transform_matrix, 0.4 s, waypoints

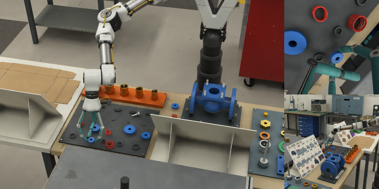R 728 -457 20, 38 4 -93, 92 9 38, 54, tips 0 54 154, 20 13 198, -19 13 199. Base. Camera 2001 115 1445, -74 -19 -65, -24 97 -2
matrix: -0.095 0.922 0.376 0.728 0.996 0.088 0.036 -0.457 0.000 0.378 -0.926 0.020; gripper: 0.054; thumb: 0.000 0.054 0.154; index: 0.020 0.013 0.198; middle: -0.019 0.013 0.199
base: 0.000 0.000 0.000

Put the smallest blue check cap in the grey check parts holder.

matrix: -0.096 0.922 0.375 0.723 0.995 0.088 0.038 -0.452 0.002 0.377 -0.926 0.012; gripper: 0.039; thumb: 0.000 0.053 0.154; index: 0.012 0.011 0.197; middle: -0.011 0.011 0.197
